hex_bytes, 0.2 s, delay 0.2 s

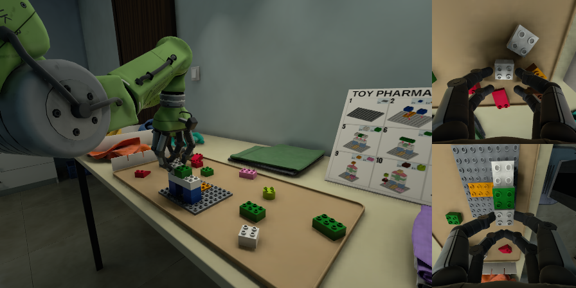R -120 176 530, -10 99 10, -72 0 -70, 24, tips 18 -19 146, 18 21 146, -18 4 145, -18 -5 145. L -141 240 779, 11 99 8, -63 0 78, 37, tips 18 26 146, 18 -27 147, -18 -26 147, -18 27 147. Base. Camera 1031, -1 24 97, 100 3 0

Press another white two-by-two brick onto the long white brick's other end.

8077F6803800800800ECB800800800800800800800800800800800800800800800800800800CD280080080180081280080082C8008007DB800800800800
